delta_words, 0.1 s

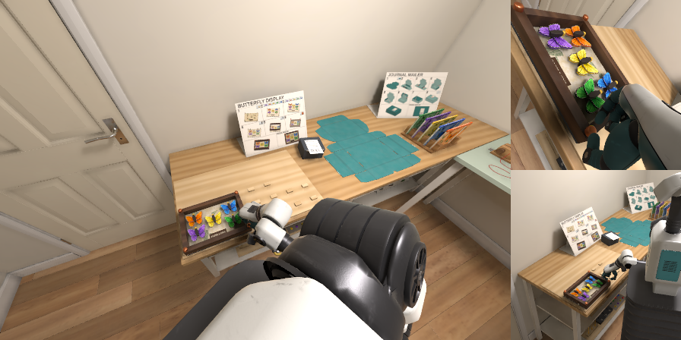R -26 679 305, 0 100 0, -79 0 62, 6, tips 17 31 106, 18 61 108, 7 44 74, -10 40 66, -21 39 60. Base. Head -46 49. Camera 739, 0 75 66, 100 0 0

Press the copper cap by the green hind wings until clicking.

R right 1 down 1 tipleft 1 close 5t500504500i500495500m500500500r500500499l500501500 B500500500
